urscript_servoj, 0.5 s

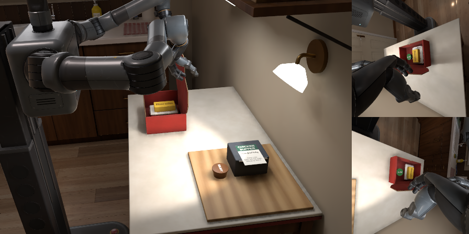R joints 84 50 -68 116 91 -63 -58, 527 51 295, 60 4 -80, -56 73 -38, 57, tips 17 10 124, 27 84 125, 6 83 125, -13 40 66. L joints 21 76 4 94 106 -101 -127, 535 445 292, 59 -8 -80, 61 70 38, 57, tips 17 -10 124, 27 -83 125, 6 -84 124, -13 -40 67. Torso joints 709. Base. Camera 311 -1103 770, 12 86 -49, 99 -16 -3
servoj([1.4696, 0.8759, -1.1818, 2.0246, 1.5814, -1.0964, -1.0205]) # right
rq_move(103) # right
set_thumb([0.017, 0.010, 0.124]) # right
set_index([0.027, 0.084, 0.125]) # right
set_middle([0.006, 0.083, 0.125]) # right
set_ring([-0.013, 0.040, 0.066]) # right
servoj([0.3687, 1.3257, 0.0621, 1.6470, 1.8573, -1.7541, -2.2210]) # left
rq_move(103) # left
set_thumb([0.017, -0.010, 0.124]) # left
set_index([0.027, -0.083, 0.125]) # left
set_middle([0.006, -0.084, 0.124]) # left
set_ring([-0.013, -0.040, 0.067]) # left
set_torso([0.709])
set_base([0.000, 0.000, 0.0000])

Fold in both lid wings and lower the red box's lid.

servoj([1.4337, 0.7992, -1.2066, 1.9703, 1.5654, -1.0570, -1.0560]) # right
rq_move(129) # right
set_thumb([0.017, 0.015, 0.124]) # right
set_index([0.027, 0.079, 0.125]) # right
set_middle([0.006, 0.078, 0.125]) # right
servoj([0.3776, 1.2739, 0.0107, 1.6743, 1.8443, -1.7347, -2.2003]) # left
rq_move(129) # left
set_thumb([0.017, -0.015, 0.124]) # left
set_index([0.027, -0.078, 0.125]) # left
set_middle([0.006, -0.079, 0.124]) # left
set_ring([-0.013, -0.040, 0.068]) # left
set_base([0.000, 0.000, 0.0001])
